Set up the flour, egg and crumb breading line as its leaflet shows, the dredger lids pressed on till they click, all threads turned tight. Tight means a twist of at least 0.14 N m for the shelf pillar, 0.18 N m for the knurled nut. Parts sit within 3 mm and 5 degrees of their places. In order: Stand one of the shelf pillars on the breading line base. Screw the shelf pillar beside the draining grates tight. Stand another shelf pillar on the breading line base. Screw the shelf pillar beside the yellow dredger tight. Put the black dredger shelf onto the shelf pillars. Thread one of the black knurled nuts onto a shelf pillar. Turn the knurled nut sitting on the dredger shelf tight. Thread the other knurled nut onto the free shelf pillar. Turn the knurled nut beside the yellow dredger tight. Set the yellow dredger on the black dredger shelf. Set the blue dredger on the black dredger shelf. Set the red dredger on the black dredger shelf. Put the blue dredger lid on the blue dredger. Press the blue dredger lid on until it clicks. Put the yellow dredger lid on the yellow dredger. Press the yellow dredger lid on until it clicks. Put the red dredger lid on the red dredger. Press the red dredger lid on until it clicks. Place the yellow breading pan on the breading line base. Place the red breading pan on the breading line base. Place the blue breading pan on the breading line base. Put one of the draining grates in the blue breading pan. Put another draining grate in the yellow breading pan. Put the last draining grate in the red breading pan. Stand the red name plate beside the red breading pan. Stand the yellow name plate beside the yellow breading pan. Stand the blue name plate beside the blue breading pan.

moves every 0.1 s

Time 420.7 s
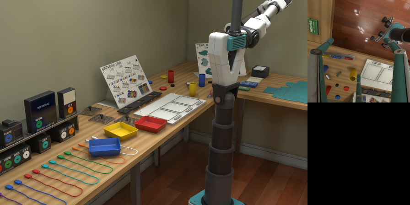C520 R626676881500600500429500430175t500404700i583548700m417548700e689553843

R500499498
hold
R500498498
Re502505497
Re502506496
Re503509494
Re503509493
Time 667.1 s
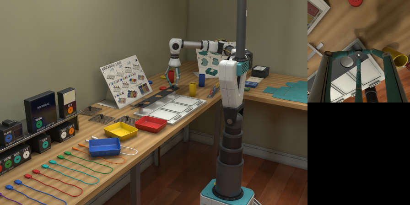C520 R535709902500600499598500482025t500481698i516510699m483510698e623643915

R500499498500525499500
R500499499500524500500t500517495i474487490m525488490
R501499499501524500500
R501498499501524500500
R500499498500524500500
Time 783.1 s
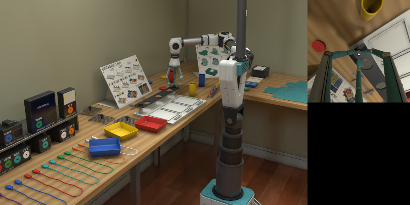C520 R535708901500600500480500402025t500480698i516510699m484509699e623628914

R499498498500575500500
R499498498500575500500
R500498498500571500500t500513496i484490494m514490494
R500498499500552500500t500505499i495497499m505497499
Rt500499500i501500500m500501500
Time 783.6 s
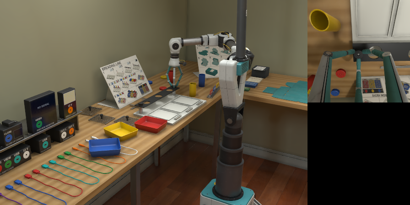C520 R535708901500600500409500459027t500479699i517509699m483510699e623629914

Ri501501500m499501500
Rt500499500i501502500m498500500
Rt500499500i501502500m498500500
Rt500497500i503502500m497501500
hold
Ri503501500m498502500
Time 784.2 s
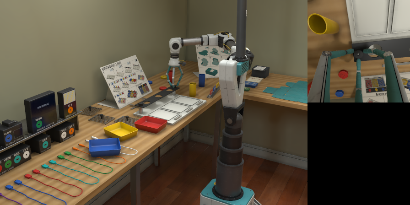C520 R535708901500600500407500463035t500475699i520512699m480511699e623629914

Ri502501500m498502500
R500499498500496500500t500499500i502501500
R500499498500476500500m498501500
R500499498500453500500
R501499499500435500500
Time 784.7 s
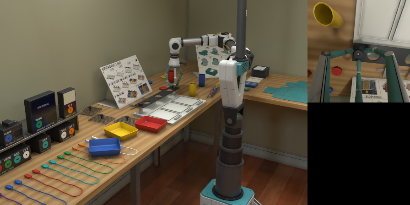C520 R535708901500600500423500436040t500474699i523513699m477513699e623629914

R501499499500428501500
R501499499500425501500
R501499498500425500500
R500498498501424500500
R500498498501425500500
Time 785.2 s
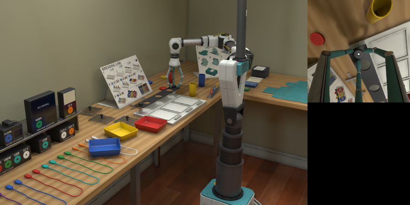C520 R535708901500600500520500402041t500474699i523513699m477513699e623632915

R500498498500424501500
R501498499500425500500
R501499499500425500500
R500499499501425501500
R500499498500424501500
